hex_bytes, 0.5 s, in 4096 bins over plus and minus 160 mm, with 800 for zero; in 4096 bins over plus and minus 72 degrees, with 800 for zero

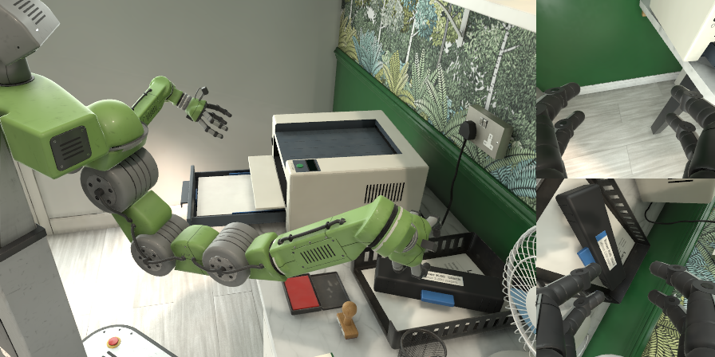R 312 586 675, 53 65 55, 33 -75 57, 53, tips 19 -34 147, 18 35 147, -18 35 146, -18 -34 147. L -162 691 1480, 84 54 -3, -4 0 -100, 100, tips 18 58 147, 18 -58 147, -18 -57 147, -18 58 147. Camera 791, 0 53 85, 100 0 0

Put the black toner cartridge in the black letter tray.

8107FD7EF7F980080B93F800800800800800800800800800800800800800800801800800800364800800800800800800800800800800800800
